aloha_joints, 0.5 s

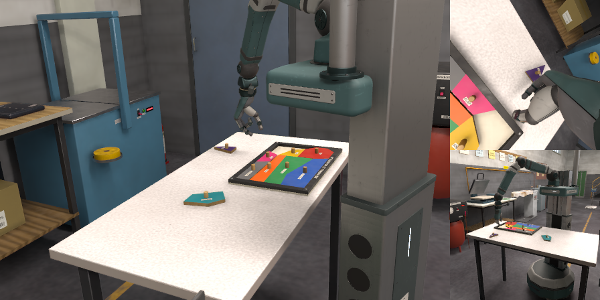R joints 21 66 84 24 -52, 549 -209 894, -43 -34 -84, 75 38 -54, 18, tips 15 24 124, 15 70 125, 7 43 74. Torso joints 830. Base. Camera -569 985 1369, 70 -64 -32, -69 -72 -5
[0.372, 1.151, 1.459, 0.414, -0.904, 0.19, 0.015, 0.024, 0.124, 0.015, 0.070, 0.125, 0.007, 0.043, 0.074, 0.830, 0.000, 0.000, 0.000]

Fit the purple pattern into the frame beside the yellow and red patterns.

[0.363, 1.129, 1.565, 0.077, -0.300, 0.18, 0.015, 0.024, 0.124, 0.015, 0.070, 0.125, 0.007, 0.044, 0.074, 0.830, 0.000, 0.000, 0.000]
